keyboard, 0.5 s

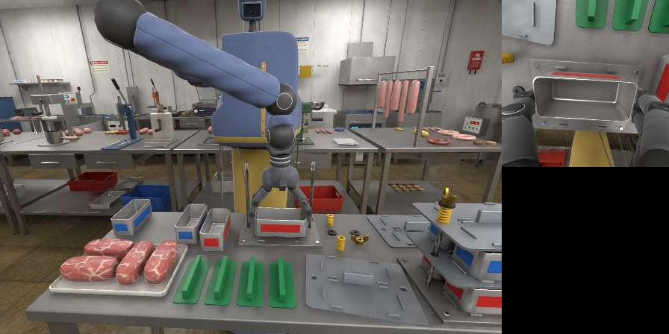R 82 401 713, 1 100 6, -100 0 7, 152, tips 0 -93 175, 15 87 177, -15 87 177. Base. Camera 485, -1 31 95, 100 2 0

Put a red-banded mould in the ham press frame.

> f5 w1 k4 x10
